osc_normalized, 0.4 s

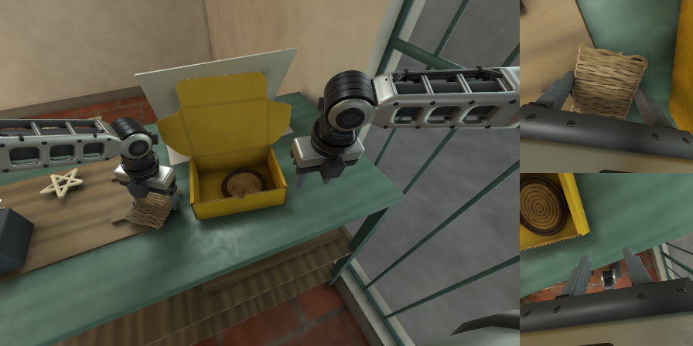R 396 -189 954, 17 0 -99, 0 -100 0, 50. L 495 172 846, 5 10 -99, -38 -92 -12, 89. Base. Head -12 49. Camera 117 -16 1326, 65 -14 -75, -21 -98 0

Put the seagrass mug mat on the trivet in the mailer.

[0.000, 0.000, 0.000, 0.000, 0.000, 0.000, 0.09, 0.006, -0.032, 0.454, -0.041, -0.051, 0.140, -0.55, 0.000, 0.000, 0.000, 0.000, 0.000]
